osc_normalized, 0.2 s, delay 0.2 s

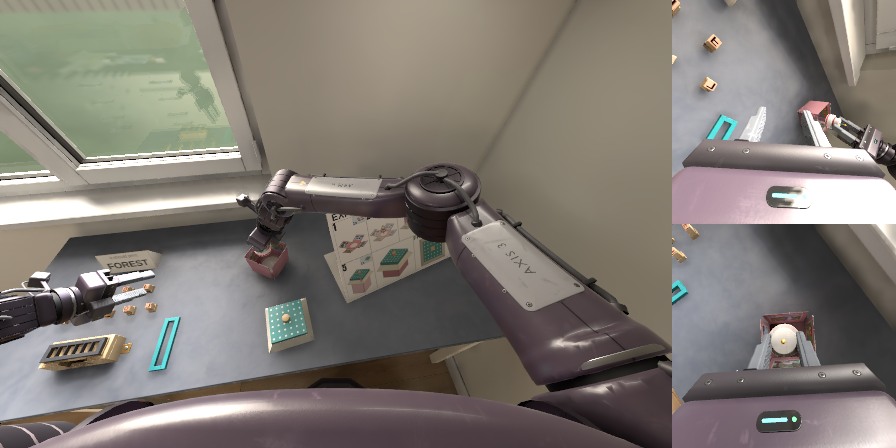R 523 230 138, 18 44 -88, 92 -39 0, 34. L 381 496 155, 63 -34 -69, 46 -55 70, 51. Base. Head 0 50. Camera 132 5 696, 64 0 -77, 0 -100 0

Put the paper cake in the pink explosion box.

[0.015, 0.000, -0.081, 0.000, 0.000, 0.000, 0.42, 0.000, 0.000, 0.000, 0.000, 0.000, 0.000, 0.07, 0.000, 0.000, 0.000, 0.000, 0.000]
